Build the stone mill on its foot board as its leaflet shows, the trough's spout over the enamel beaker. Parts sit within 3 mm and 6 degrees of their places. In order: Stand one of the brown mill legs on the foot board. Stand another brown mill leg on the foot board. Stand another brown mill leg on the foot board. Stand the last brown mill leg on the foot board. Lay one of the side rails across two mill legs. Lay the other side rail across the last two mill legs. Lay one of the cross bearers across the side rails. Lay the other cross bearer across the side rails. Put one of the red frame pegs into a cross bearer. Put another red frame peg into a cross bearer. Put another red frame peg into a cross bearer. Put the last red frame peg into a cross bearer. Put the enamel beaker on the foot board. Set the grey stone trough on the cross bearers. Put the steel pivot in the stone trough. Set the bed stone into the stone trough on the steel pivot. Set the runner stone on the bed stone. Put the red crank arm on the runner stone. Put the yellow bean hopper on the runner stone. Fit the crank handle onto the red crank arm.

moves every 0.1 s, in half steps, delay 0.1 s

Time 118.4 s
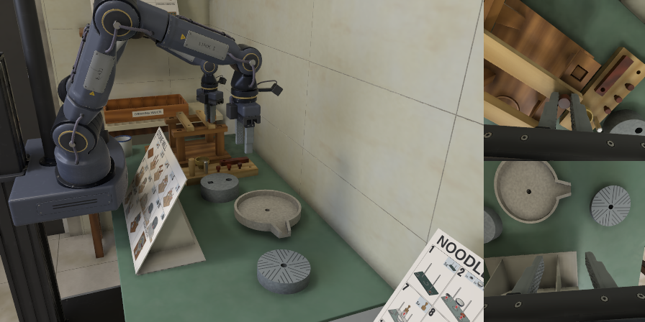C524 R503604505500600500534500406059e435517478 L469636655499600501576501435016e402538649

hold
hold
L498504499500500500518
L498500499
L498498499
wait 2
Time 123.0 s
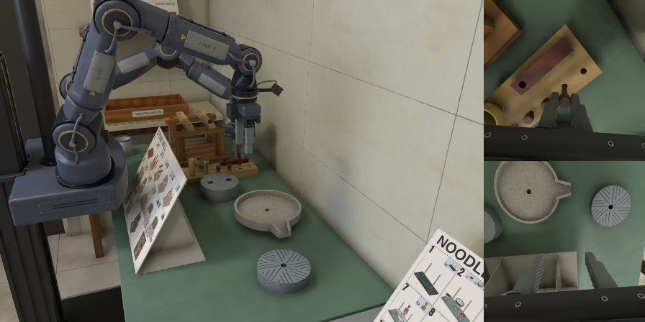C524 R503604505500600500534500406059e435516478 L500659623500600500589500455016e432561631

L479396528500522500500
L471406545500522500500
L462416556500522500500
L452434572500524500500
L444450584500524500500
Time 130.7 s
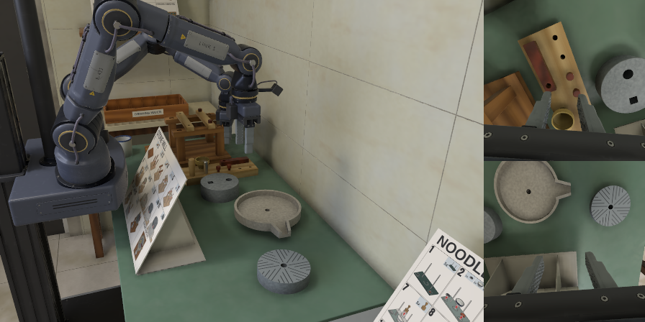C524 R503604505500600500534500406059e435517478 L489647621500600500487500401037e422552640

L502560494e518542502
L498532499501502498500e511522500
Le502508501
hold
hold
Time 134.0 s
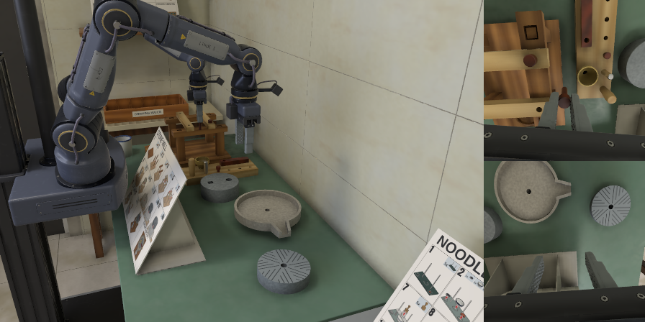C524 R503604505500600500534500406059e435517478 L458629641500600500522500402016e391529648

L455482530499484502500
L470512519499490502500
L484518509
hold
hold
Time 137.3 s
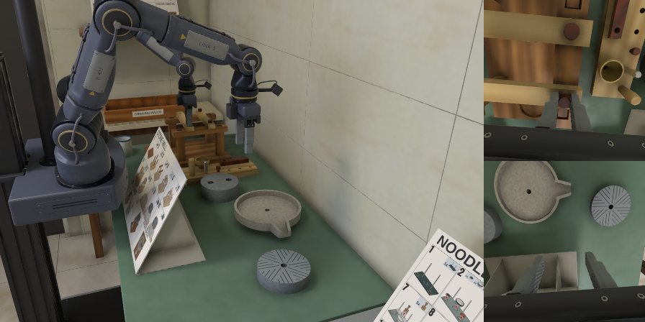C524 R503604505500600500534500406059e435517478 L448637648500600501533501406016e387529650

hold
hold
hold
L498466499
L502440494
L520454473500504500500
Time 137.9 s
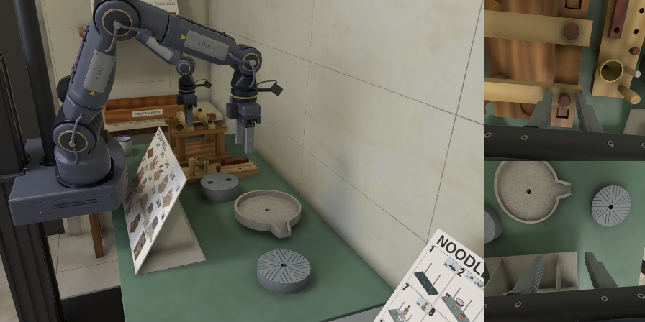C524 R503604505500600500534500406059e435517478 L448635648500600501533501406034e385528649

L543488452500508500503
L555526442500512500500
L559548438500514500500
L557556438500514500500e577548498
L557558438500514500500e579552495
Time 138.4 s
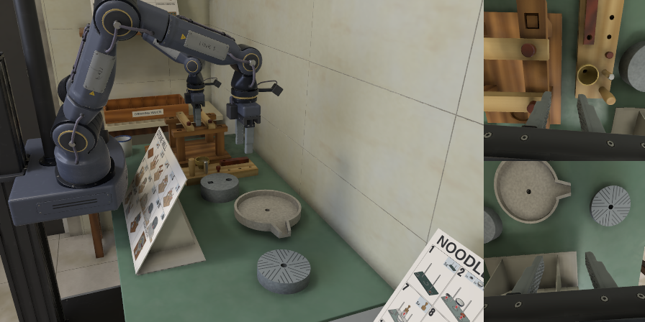C524 R503604505500600500534500406059e435517478 L459634636500600501526501403037e395531647

L555556442501514498500
L556556440499516497500
L553556443498514499500
L546556449500512500500
L529556466501508498500
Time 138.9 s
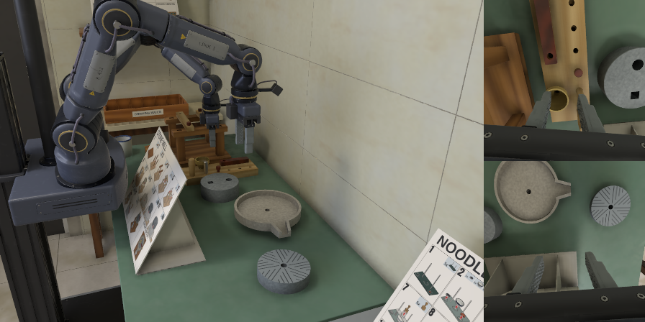C524 R503604505500600500534500406059e435516478 L475650620500600500512500401037e416545643

L513552483501506498500
L503532497
hold
L497498501
hold
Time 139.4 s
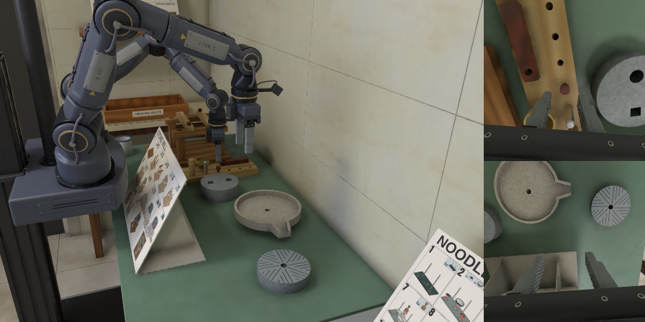C524 R503604505500600500534500406059e435516478 L479660615500600501508501400037e423552639

hold
hold
L498520499
L499540497
L498550499497500501500e518540504
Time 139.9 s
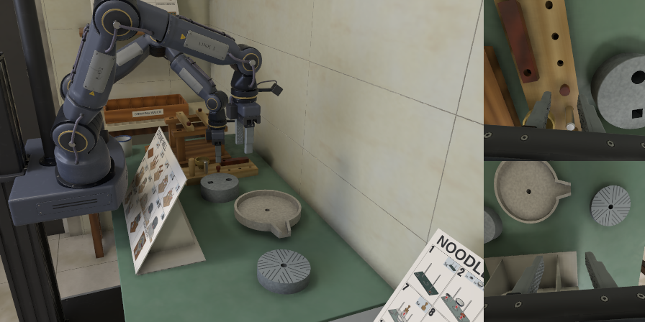C524 R503604505500600500534500406059e435516478 L479663615500600500508500400037e424553639

L498544499498500499463e512536507
L496530501
L497512501
hold
hold
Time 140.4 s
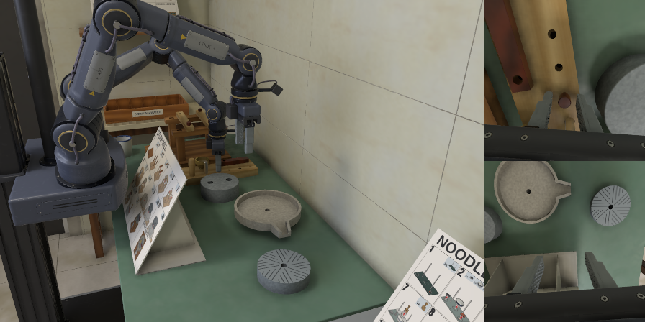C524 R503604505500600500534500406059e435517478 L479672615500600500508500400026e426560640

L498498499
hold
hold
hold
L498464499
L497428501
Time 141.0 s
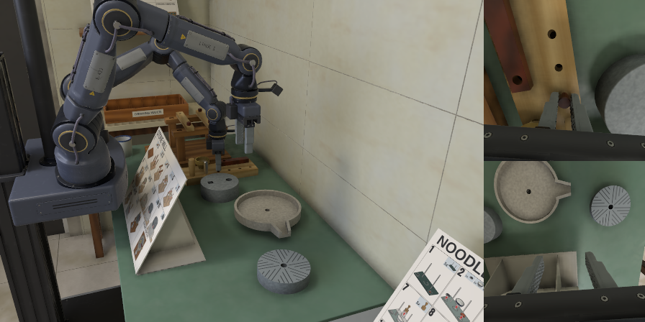C524 R503604505500600500534500406059e435517478 L479671615500600500508500400016e427560640

L493402506500496500500
L489394513499490502500
L484394520499488502500e452442510
L478396530500486500500e446444512
L469408544500484500500e441450515
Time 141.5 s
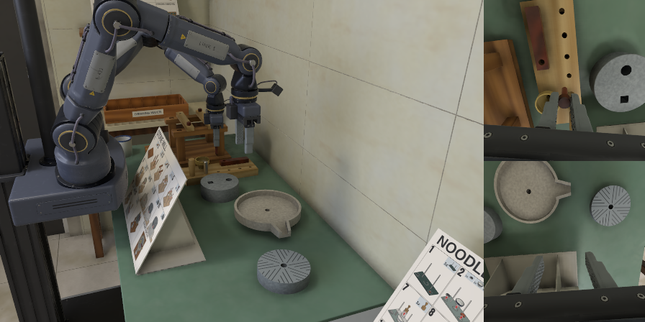C524 R503604505500600500534500406059e435517478 L477645618500600500515500401016e416544641

L462414558500482500500
L452434572500484500500
L447452581500484500500
L442468588499484502500
L442478589499484502500
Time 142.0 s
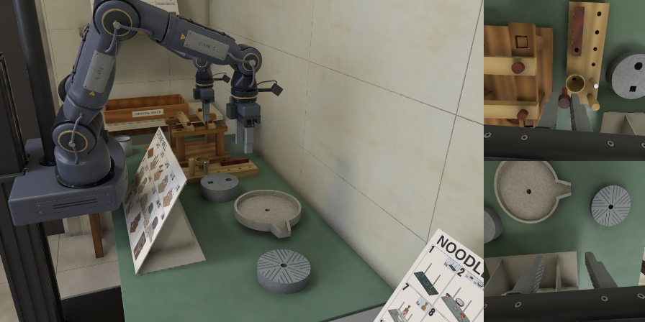C524 R503604505500600500534500406059e435517478 L466626637501600500530500405016e398532646

L441484591500484500500
L438486592502484501500e444490518
L438488592502484501500
L440490593500484500500
L440490595500484500500
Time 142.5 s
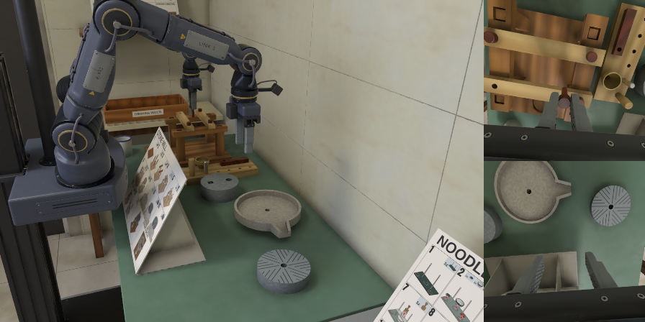C524 R503604505500600500534500406059e435516478 L450623661500600500544500410016e383527650

L441488591502486501500
L440488589502486501500
L445494580500486500500
L460514558500488500500
L478532532
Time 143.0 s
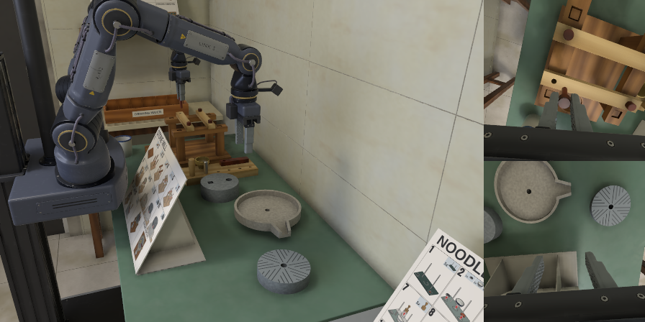C524 R503604505500600500534500406059e435516478 L435621685500600500555500417016e373527652

L491526514502498501500
L496510505500498500500
hold
hold
hold
hold
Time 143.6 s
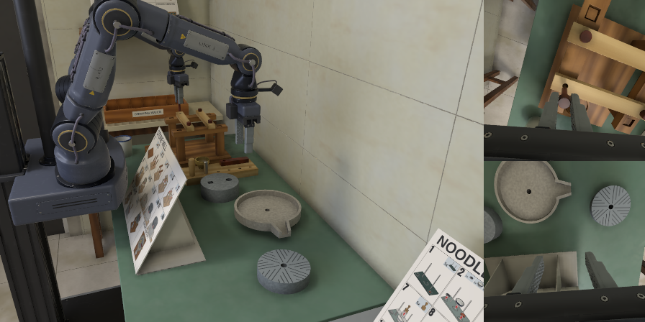C524 R503604505500600500534500406059e435516478 L433626688500600500557500418016e373529654

L499496496
hold
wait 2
L498500499
L500504500503500499500
L502506501
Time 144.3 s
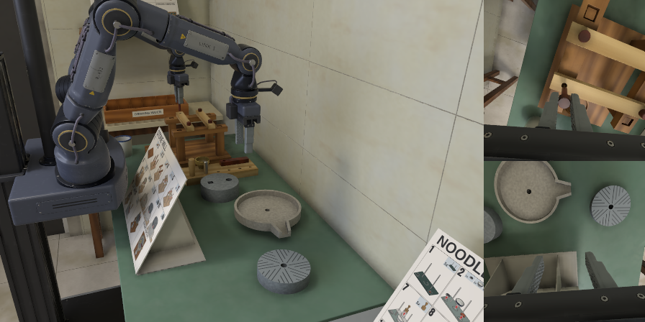C524 R503604505500600500534500406059e435516478 L434625687500600500557500418016e373529654

L500508500
L500508500
L498508499
L498508499
L496510499
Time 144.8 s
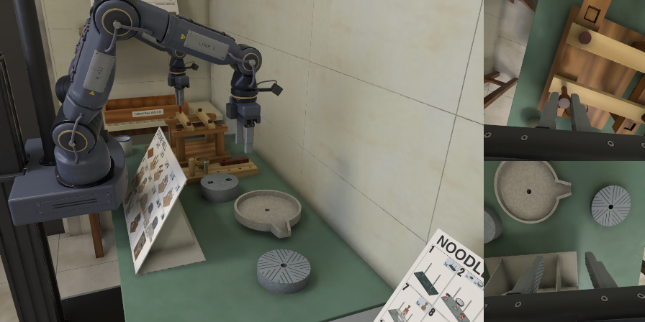C524 R503604505500600500534500406059e435516478 L434628688500600501557500418016e374530655

L496512499
L498510499
L498510499
L499510497
L499510497
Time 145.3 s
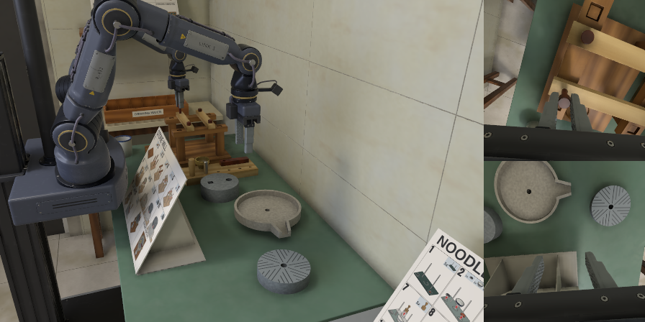C524 R503604505500600500534500406059e435516478 L434631688500600501557500418016e375531656

L498510499e499510508
L498510499
L498510499
L499510497
L499510497
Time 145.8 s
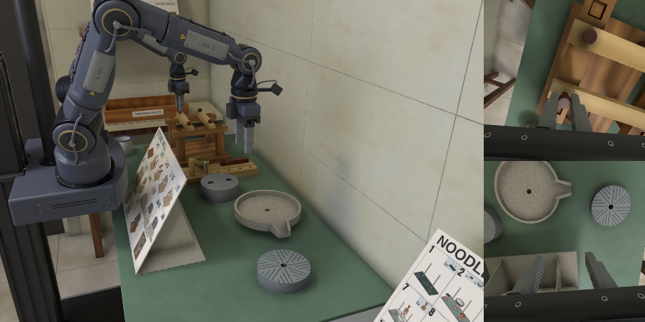C524 R503604505500600500534500406059e435517478 L434634688500600501557500418016e375533657

L499510497
L498510499
L498510499
L498506499
hold
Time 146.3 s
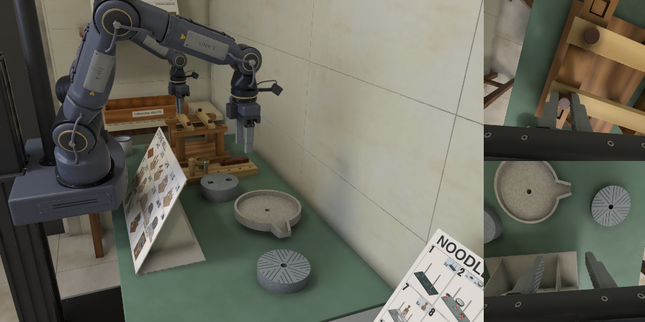C524 R503604505500600500534500406059e435517478 L434637688500600501557500418016e376534658

hold
L498500499500500500518
L498498499
hold
hold
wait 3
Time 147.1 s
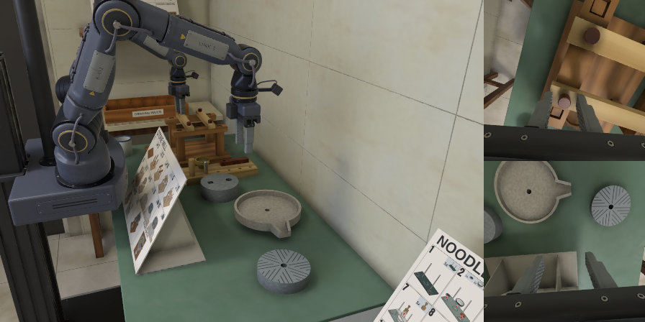C524 R503604505500600500534500406059e435517478 L434637688500600501557500418034e376534658

hold
L499464497
L491434497500500500514
L460446487501504498500
L425484479500508500531
L406516476500510500500
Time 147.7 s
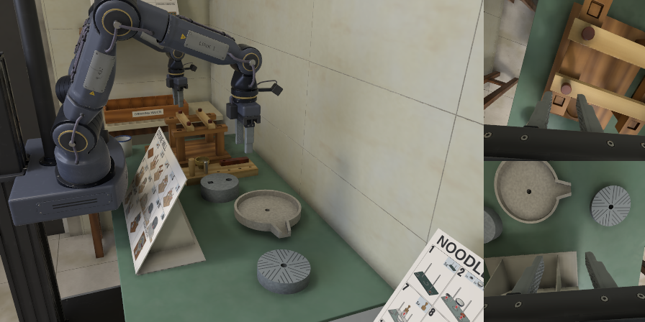C524 R503604505500600500534500406059e435517478 L431628687501600501556500417034e371528654

L403536475500512500540
L399546474499512502526
L399546474499512502528
L403544475498512499500e462494493
L401546474498512499500e463498495
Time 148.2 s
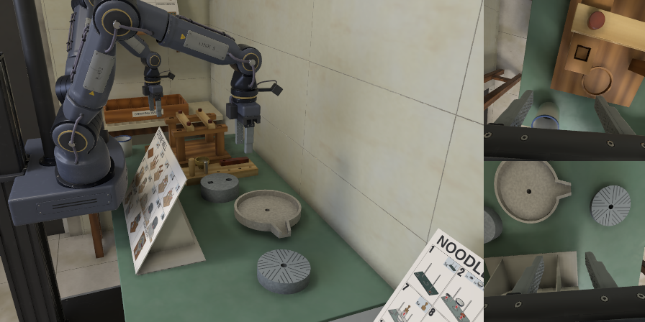C524 R503604505500600500534500406059e435517478 L405637681500600501547501412096e360522648

L400546476500512500500e469500497
L401546474500512500500
L405544476499512502500
L416544478499510502500
L442550485500506500500
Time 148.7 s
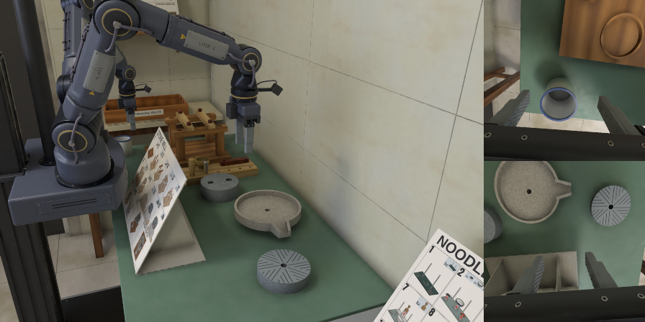C524 R503604505500600500534500406059e435517478 L379650674500600500537500407098e352523648

L469554491500504500500
L489536496
hold
L498498499
hold
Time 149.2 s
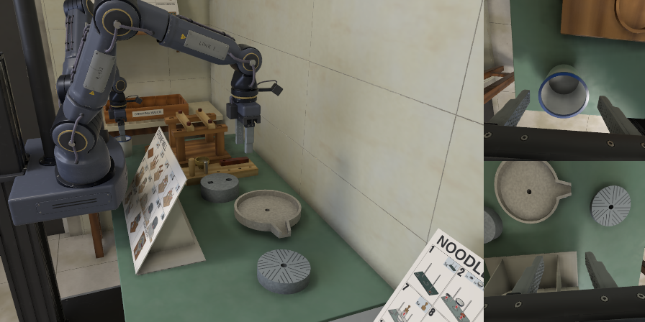C524 R503604505500600500534500406059e435517479 L371660672500600500534500406098e351528653

hold
hold
hold
L499500502
hold
L498498499
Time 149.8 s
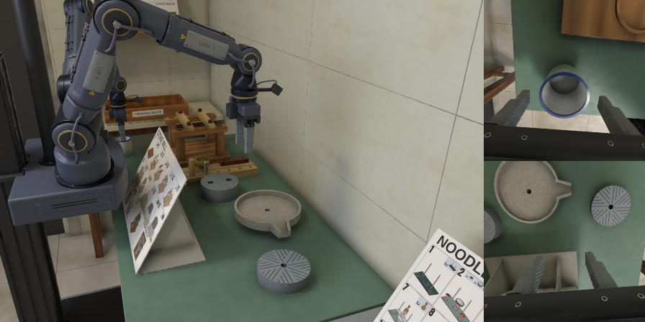C524 R503604505500600500534500406059e435517478 L371660673500600500534500406098e351528653

hold
hold
L499520497
L496540499
L496550499
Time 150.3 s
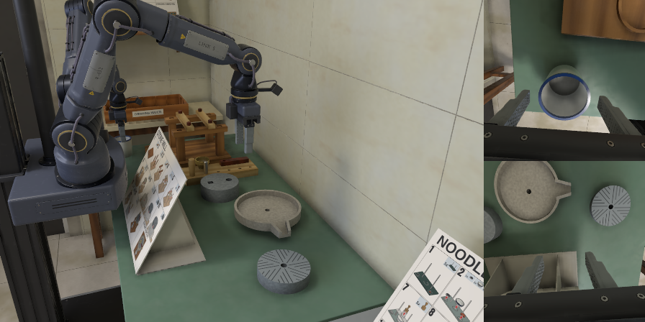C524 R503604505500600500534500406059e435517478 L371663672500600500534500406098e352529654

L496544499500500500469
L499528497
L498510499
L498502499
hold
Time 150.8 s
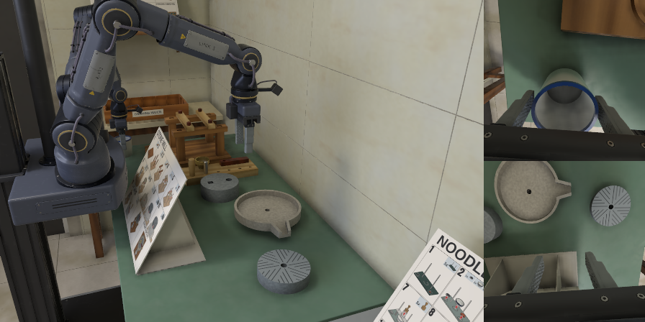C524 R503604505500600500534500406059e435517478 L371671672500600500534500406078e356536661

hold
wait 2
L500498500500500500504
L501494498
L501468496
L508440495
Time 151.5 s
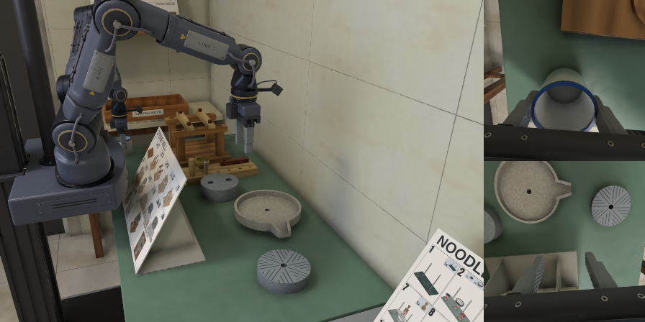C524 R503604505500600500534500406059e435517478 L371670672500600500534500406074e356536661

L542440485
L575458474e528474476
L594472470
L595480469
L595482469
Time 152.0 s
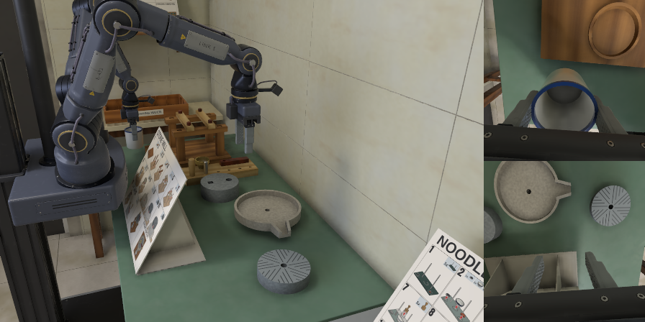C524 R503604505500600500534500406059e435517479 L388658667500600500534500406074e359527653

L597484467
L594484470
L587488472
L561510480
L535530487
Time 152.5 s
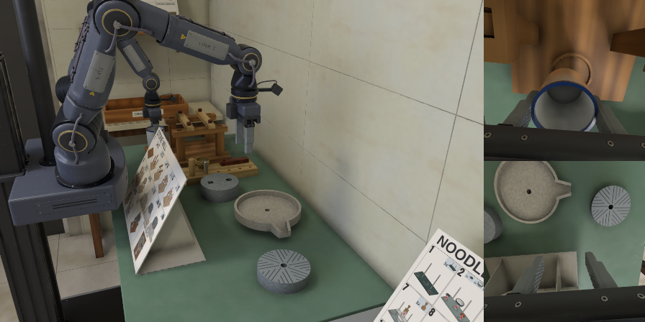C524 R503604505500600500534500406059e435517478 L412655660500600500534500406074e373527652

L513524494
L501508498
hold
hold
L500506500503500499500
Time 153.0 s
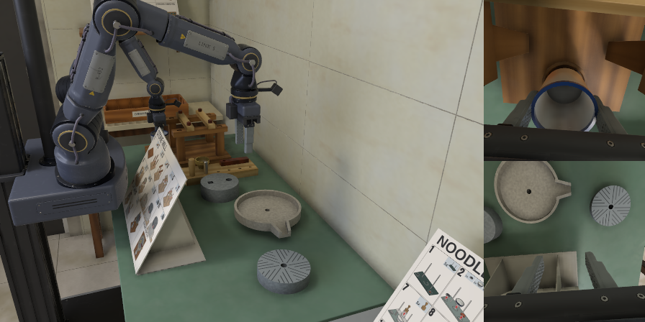C524 R503604505500600500534500406059e435517478 L415659659500600500534500406074e379531654

L501514498
L499516497
L498512499
L498510499
L498510499
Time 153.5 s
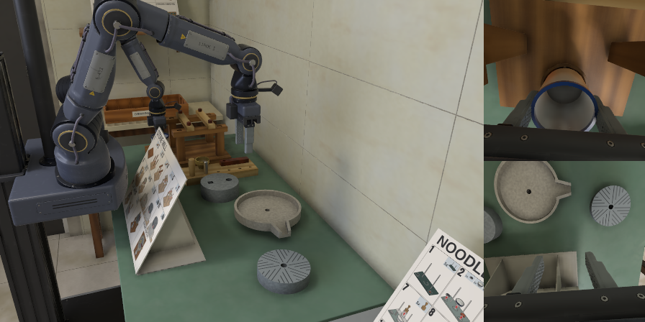C524 R503604505500600500534500406059e435517478 L415663659500600501534501406074e382533655

L498506499
hold
hold
L498498499
hold
hold
hold
L498500499500500500516
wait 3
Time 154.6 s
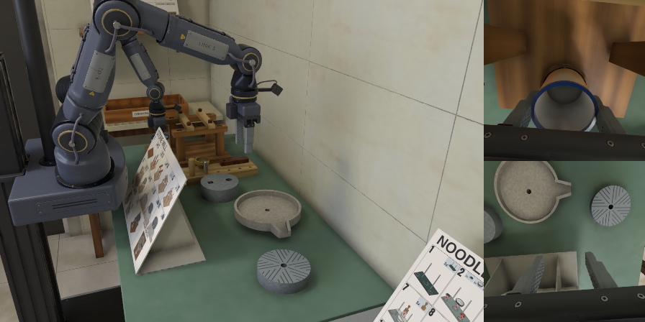C524 R503604505500600500534500406059e435517478 L415664659501600501534500406074e383534656

hold
hold
hold
hold
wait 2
R520522509503490497490 L499464497
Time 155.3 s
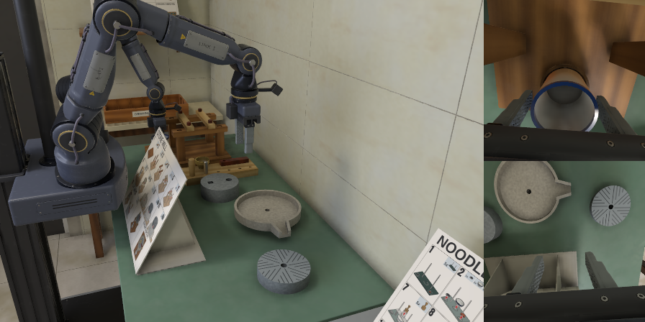C524 R503604505500600500534500406059e435517478 L415664659500600501534501406090e383534656

R541548521507482494477 L499430497501500498491
R557566530508476490500 L505406491501494496500
R562570533509472488468 L513402481503488497480
R566572535510470489500 L530416458503486497500
R568572536510470489484 L549442437504484495468
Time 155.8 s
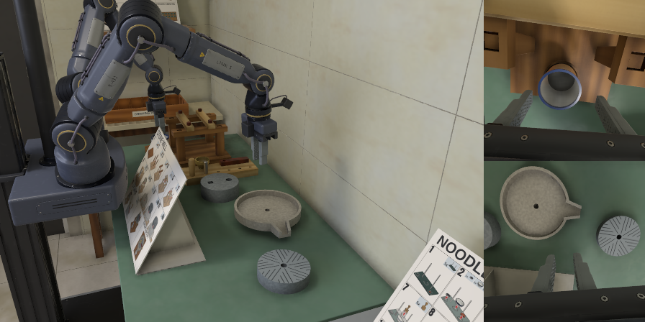C524 R516619512506600507552503415022e446524480 L417644656502600503539502408085e372522647

R569574538510470489500 L561464420504484495500
R567576537510470489492 L565480415504482495484
R565574537511470487500 L566492413504482495500
R565572537509470486500 L566498413505484493489e561506484
R567572537509470488500 L566498411505484493500
